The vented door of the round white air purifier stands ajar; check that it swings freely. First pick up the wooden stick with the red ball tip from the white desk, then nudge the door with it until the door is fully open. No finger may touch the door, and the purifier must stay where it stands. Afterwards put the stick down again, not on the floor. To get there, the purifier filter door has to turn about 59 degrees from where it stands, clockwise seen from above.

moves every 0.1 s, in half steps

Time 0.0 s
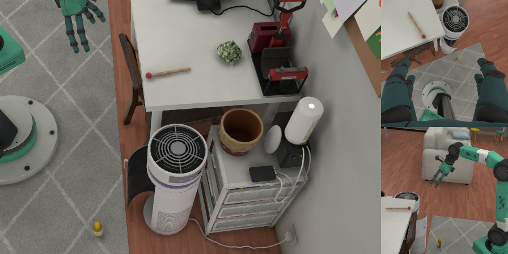C556 R452761501538591482479489403126t518426647i518574647m482574647r482426647e358711541

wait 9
R500500500
hold
hold
R500502500e499488502
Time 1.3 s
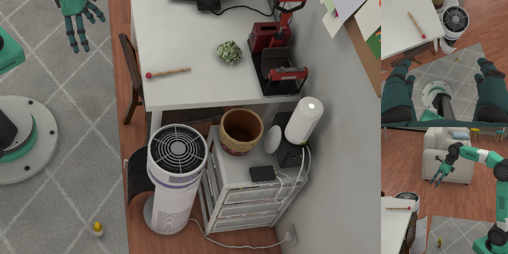C556 R452761501538591482479489403126t518426647i518574647m482574647r482426647e358711541

Re499478502
Re499472502
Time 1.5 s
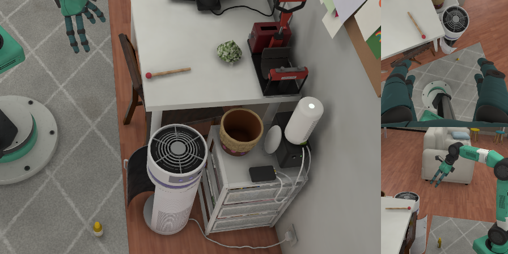C556 R452761501538591482479489403126t518426647i518574647m482574647r482426647e358709541

Re499472502
Re500466500
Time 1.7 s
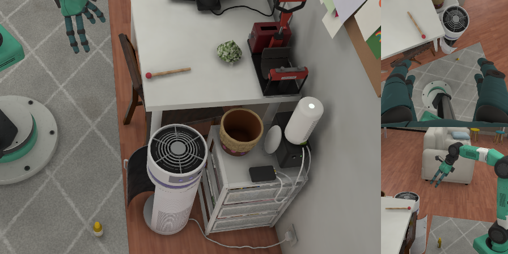C556 R452761501538591482479489403126t518426647i518574647m482574647r482426647e358706541

Re500462500
Re501460498
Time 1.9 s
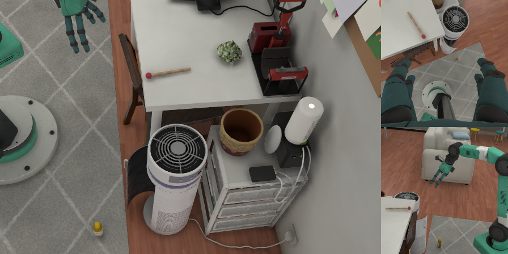C556 R452761501538591482479489403126t518426647i518574647m482574647r482426647e358702541

R500502500e503460500
Re504458498
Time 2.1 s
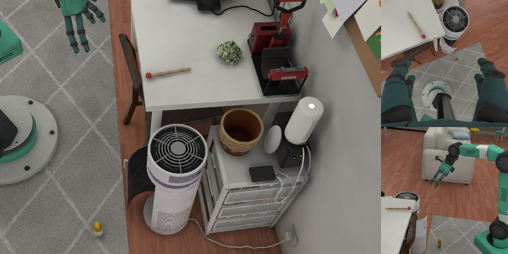C556 R452761501538591481479489403126t518426647i518574647m482574647r482426647e358698541

Re504456498
Re505458497
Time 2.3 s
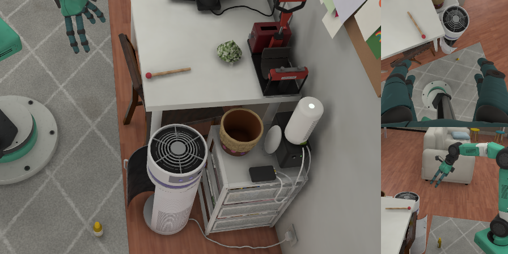C556 R452761501538591482479489403126t518426647i518574647m482574647r482426647e359694540

Re507458498
R500500500e508458496
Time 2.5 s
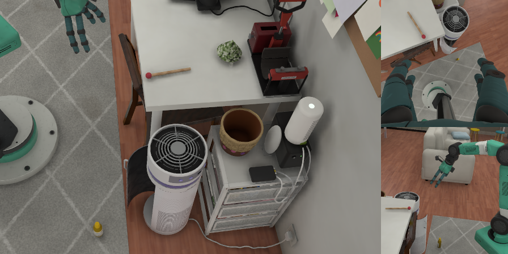C556 R452761501538591482479489403126t518426647i518574647m482574647r482426647e359689540

Re508460496
Re508464496
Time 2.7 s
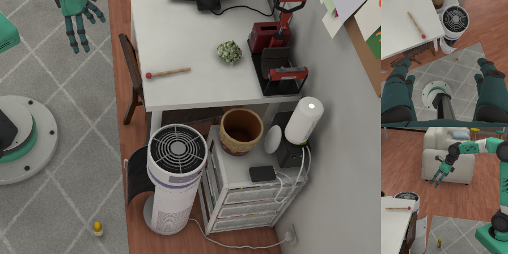C556 R452761501538591482479489403126t518426647i518574647m482574647r482426647e360685540

Re508468496
R500498500e507474498
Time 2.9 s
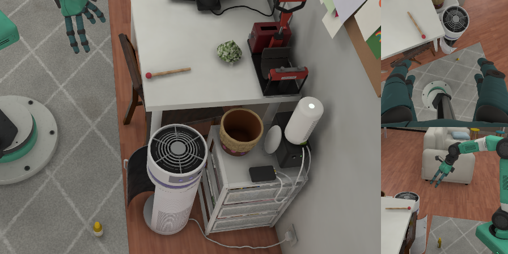C556 R452761501538591482479489403126t518426647i518574647m482574647r482426647e361682539

Re505480497
hold
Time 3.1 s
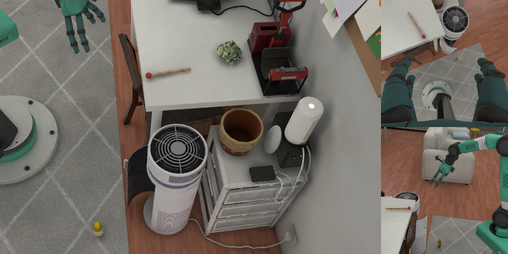C556 R452761501538591482479489403126t518426647i518574647m482574647r482426647e362679539

Re503490500
hold
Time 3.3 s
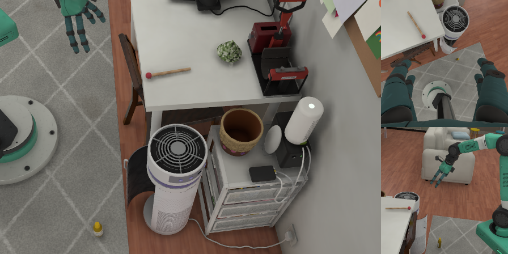C556 R452761501538591482479489403126t518426647i518574647m482574647r482426647e362678539

hold
hold
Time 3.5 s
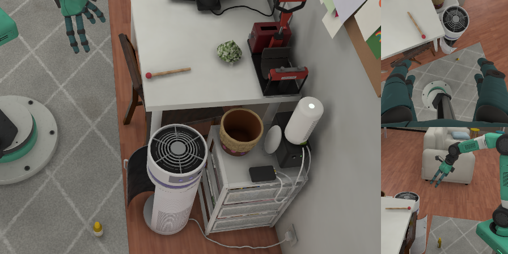C556 R452761501538591481479489403126t518426647i518574647m482574647r482426647e362678539

hold
R509504502500498500500t500505500i500494500m500494500r500506500
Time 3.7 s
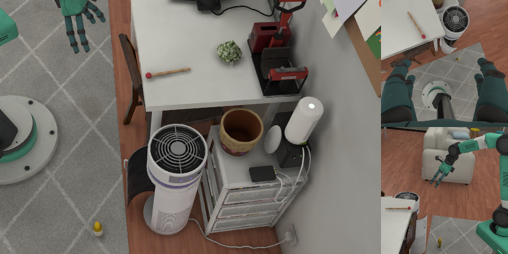C556 R452761501538591482479489403126t518426647i518573647m482573647r482427647e362678539

R519514505500496500500t500512500i500488500m500488500r500512500
R534528509500494497500i500489500m500489500r500511500
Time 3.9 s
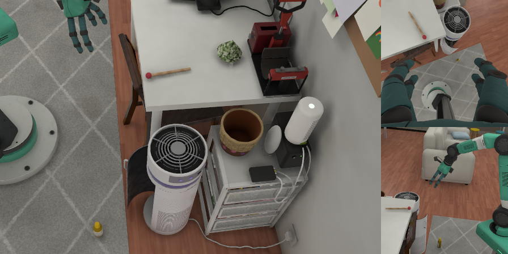C556 R455763501538591482481489403114t518435647i518565647m482565647r482435647e364678538

R545538514498490493500t500509499i500490499m500490499r500510499
R554546519495486488500t500506500i500489500m500489500r500511500
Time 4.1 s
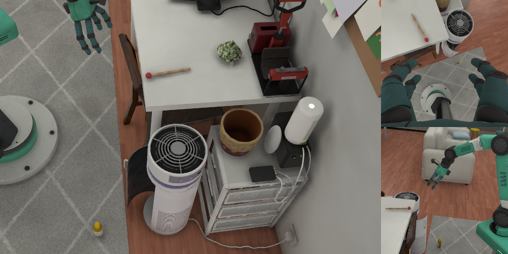C556 R460767503542589483484489402103t518440647i518559647m482559647r482441647e368679538

R559548520493484484500t500505500i500489500m500489500r500511500
R559550520494484485500t500506500i500488500m500488500r500512500
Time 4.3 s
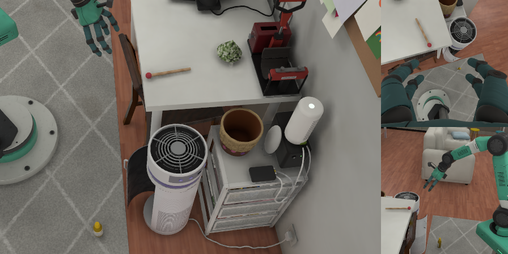C556 R467773505548586483489487401093t518443647i518552647m482552647r482448647e373681537

R560548518495486488500t500507500i500489498m500489498r500511498
R560548518495486491500t500508500i500489493m500489493r500511493
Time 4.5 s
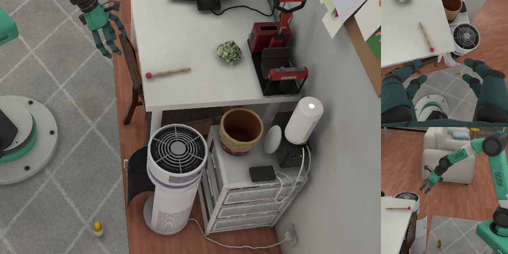C556 R473778507552584484494485401081t518448647i518545646m482545646r482455646e378683536

R559550520494486492500t500508500i500488487m500488487r500512487
R560550518495488496500t500509498i500488486m500488486r500512486
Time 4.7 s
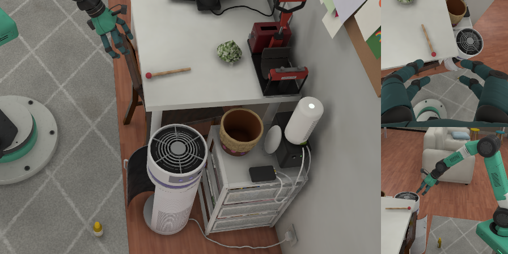C556 R479783509554582485498483401067t518453647i518536637m482536637r482464637e385686535

R562548519497488497500t500509494i500490490m500490490r500510490
R562548519497488500500t500509491i500496496m500496496r500504496
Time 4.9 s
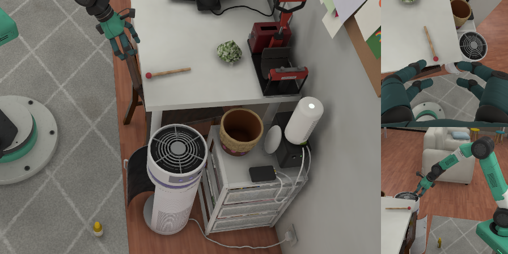C556 R486788511555582486502482402055t518459643i518530631m482530631r482470631e391689534

R562548519497488500500t500511488i500497499m500497499r500503499
R562550519497488503500t500511490
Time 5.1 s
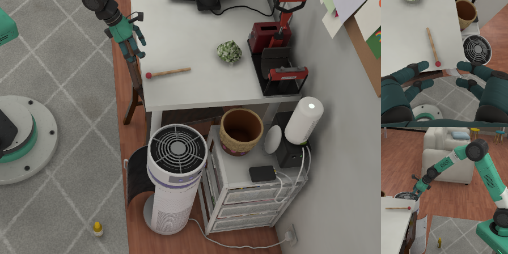C556 R491792513555582487506481402049t518464637i518530631m482530631r482470631e398693534

R560550518498488506500t500510497i500492497m500492497r500508497
R562548519499488507500t500496504i500499500m500499500r500501500
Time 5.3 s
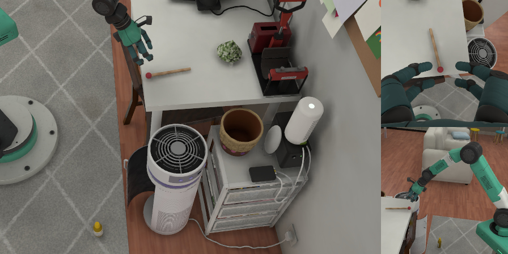C556 R499799515553584489511480403037t518472633i518525630m482525630r482475630e405698534

R563548518501488508500t500497499
R562548519500488510500t500500496
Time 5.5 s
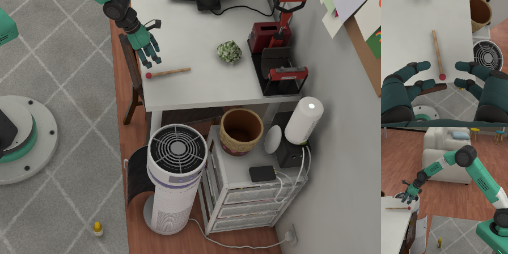C556 R505804517551586492516481403043t518468634i518527630m482527630r482473630e411704533

R562548519500488510500t500504495
R560546518500488510500t500500499i500498499m500498499r500502499
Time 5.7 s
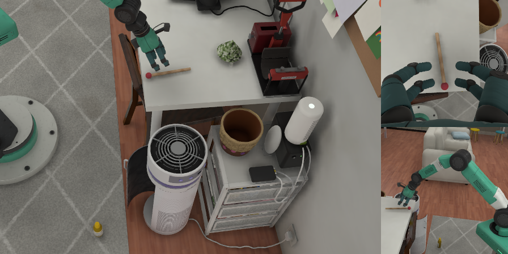C556 R512809519548588494521482404041t518471631i518527631m482527631r482473631e418711534

R554542516501490508500t500508497i500488495m500488495r500512495
R541532513t500501500i500501500m500501500r500499500
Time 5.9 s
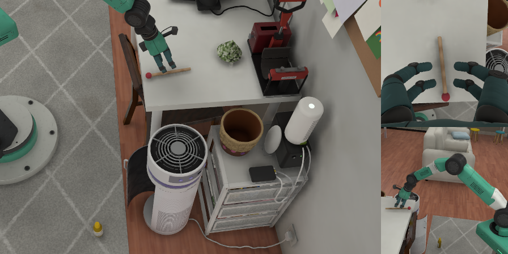C556 R516812520545589495524482405037t518471631i518524629m482524629r482476629e423718534

R526520509501498498500
R513510503
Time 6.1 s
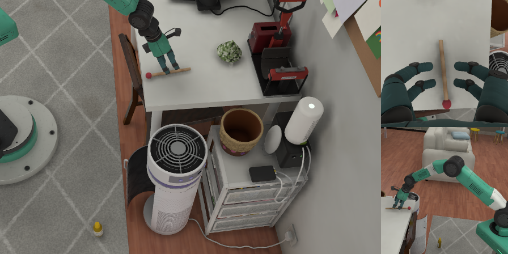C556 R519815522546589496525483405038t518472631i518526630m482526630r482474630e426721534

Rt500499500
hold
hold
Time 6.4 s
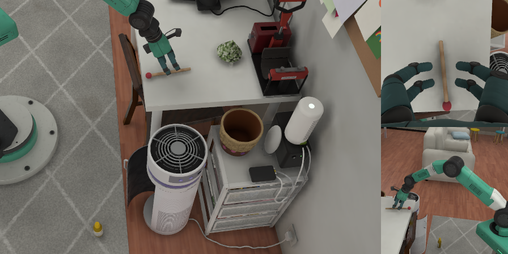C556 R520815522546589496525483405040t518472631i518528630m482528630r482472630e426722534

hold
R500502500501498506500t500507500i500495500m500495500r500505500
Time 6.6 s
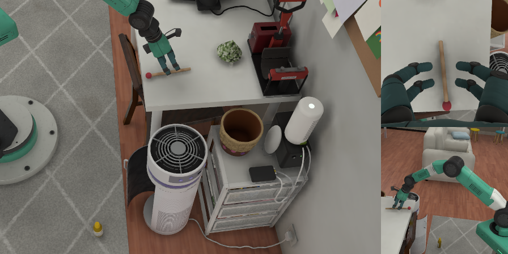C556 R519815522546589496525483405040t518472631i518528630m482528630r482472630e426722534

R501506498502498510500
R504516498503498518500i500495500m500495500r500505500
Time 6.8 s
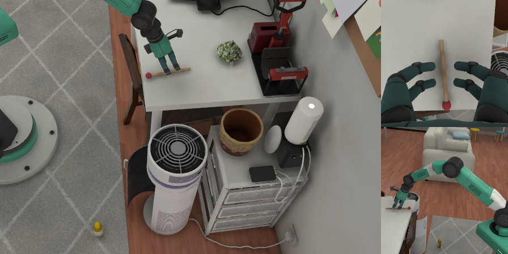C556 R520816521542591498527485405030t518478631i518524630m482524630r482476630e427723534

R506524499505498525500i500495500m500495500r500505500
R508528499506498531500
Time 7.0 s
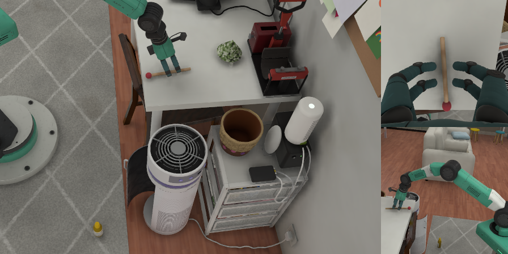C556 R520819522532595500529490405027t518479631i518522630m482522630r482478630e430729533

R507530498507496532500t500501500
R507528498507496529500t500499499i500498499m500498499r500502499
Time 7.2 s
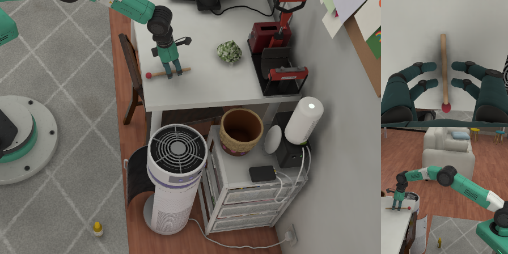C556 R520822521521598503531496405025t518479631i518520630m482520630r482480630e434738532

R506524499505498522500t500504497i500491496m500491496r500509496
R503520500t500501499i500497499m500497499r500503499
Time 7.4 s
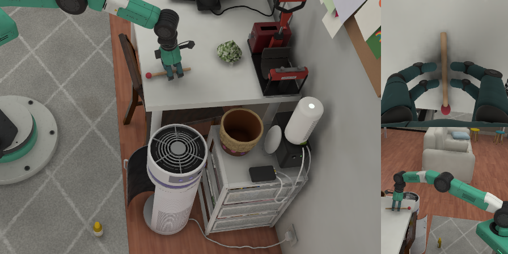C556 R521825521514599504532499405019t518481629i518516628m482516628r482484628e438750531

R502516501502500504500t500505498i500493497m500493497r500507497
R502508501t500499502i500504502m500504502r500496502
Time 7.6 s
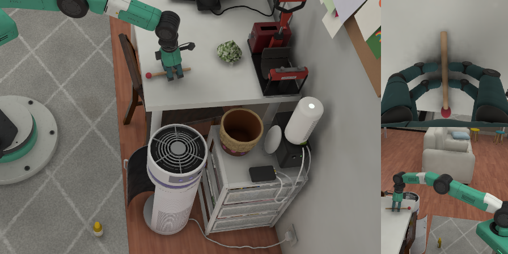C556 R521826521513599505532500405015t518483628i518514628m482514628r482486628e438753531

hold
hold
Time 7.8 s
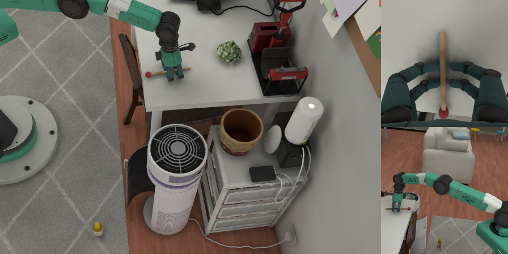C556 R521826521513599505532500405021t518481630i518518630m482517629r482483629e439754531

Rm500504502r500496502
Rm500503502r500497502
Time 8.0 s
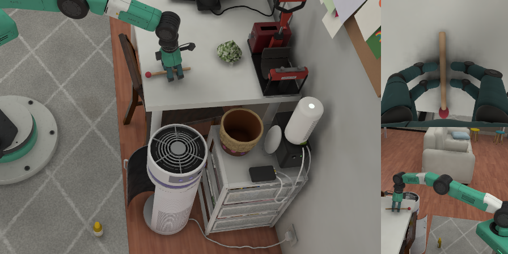C556 R521826521513599505532500405022t518480631i518519630m482518630r482482630e439754531

Rm500503502r500497502
Rt500507500i500496500m500497501r500503501
Rt500506500i500496501m500496501r500504501
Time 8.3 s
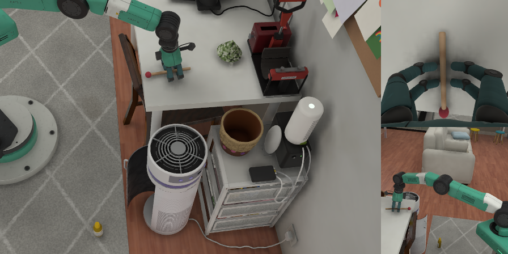C556 R521826521513599505532500405021t518482631i518518630m482518630r482482630e439754531

Rt500505500i500496501
Rt500503500i500495500m500495500r500505500
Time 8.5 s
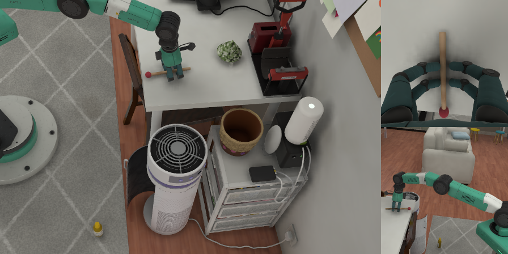C556 R521826521513599505532500405013t518486631i518515631m482515630r482485630e439754531

Ri500495500m500495500r500505500
Rt500503500i500495500m500495500r500505500
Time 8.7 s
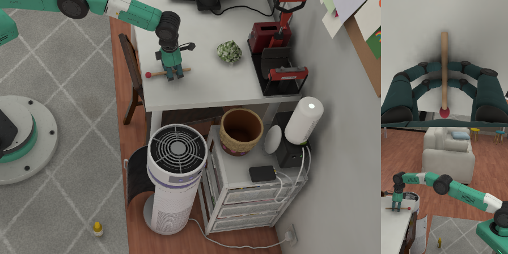C556 R521826521513599505532500405009t518488631i518513631m482513630r482487630e439754531

Rt500503500i500495500m500500501r500500501
Rt500504500i500499500
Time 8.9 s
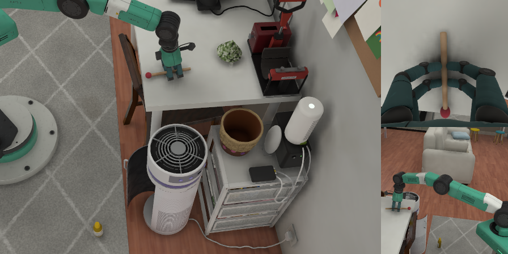C556 R521826521513599505532500405006t518489631i518511631m482512630r482488630e439754531

Rt500502498i500494497m500495498r500505498
Rt500509493i500484489m500484490r500516490
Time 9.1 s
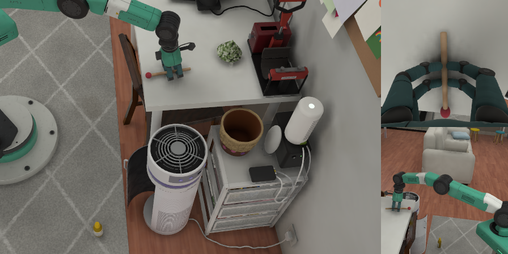C556 R521826521513599505532500405005t518490631i518511631m482512631r482488631e439754531

Rt500515488i500475481m500475482r500525482
Rt500517487i500473478m500474480r500526480
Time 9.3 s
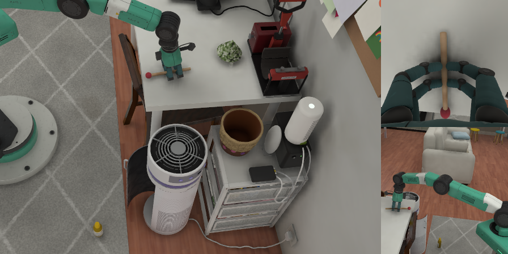C556 R521826521513599505532500405005t518490630i518511631m482510629r482490629e439754531

R500498500m500475481r500525481
R500490500m500475482r500524482
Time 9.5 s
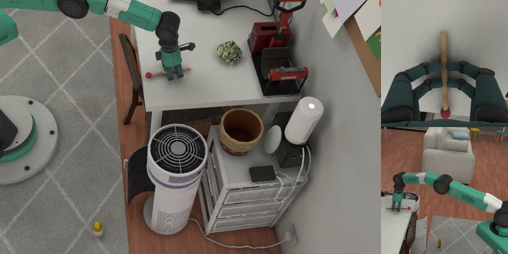C556 R521826521514599505532500405005t518490630i518511631m482510629r482490629e439754531

R500480500497500495500
R500468500497502485500m500476482
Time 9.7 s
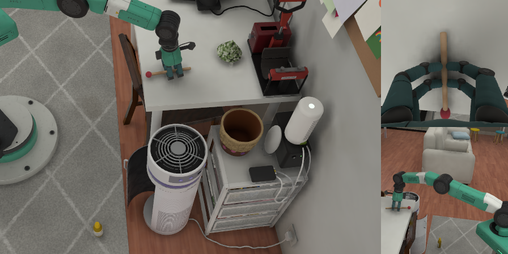C556 R521825521515599504532499405005t518490630i518511631m482510629r482490629e438751531

R497456500496502476500
R496448499493502471500
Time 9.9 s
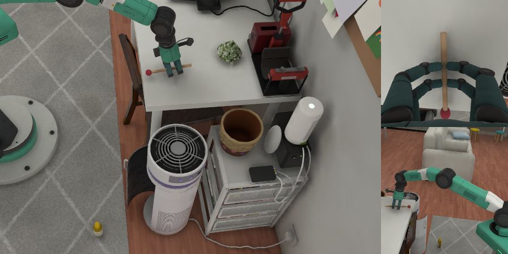C556 R521820521523597503531496405005t518490630i518511631m482510629r482490629e435740531

R496448502491502470500
R495454503494502472500
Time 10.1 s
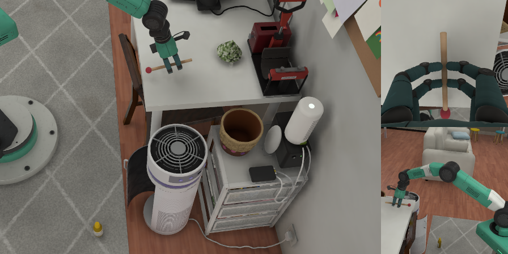C556 R521814521534594499529489405005t518490630i518511631m482510629r482490629e430729533

R497466500496502479500
R498476499497502487500
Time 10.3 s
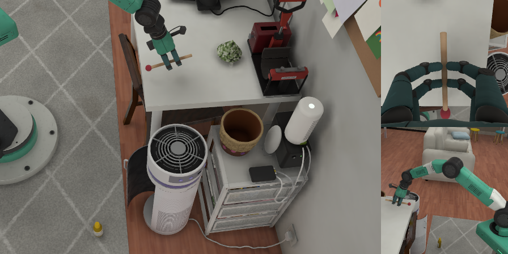C556 R521810521541591498527485405005t518490630i518511631m482510629r482490629e426723533

R500488500498502493500
hold
